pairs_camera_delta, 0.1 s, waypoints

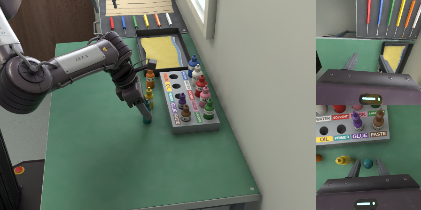R -33 16 1214, 42 68 60, 13 61 -78, 45. L -198 -374 1543, 21 76 62, 97 -25 -3, 60. Base. Camera 1610, -1 -79 -62

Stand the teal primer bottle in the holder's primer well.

R: position x=+0 y=+2 z=+1 rotation rx=+0.2 ry=-0.4 rz=-0.3 grip=-4 | L: position x=+0 y=+0 z=+0
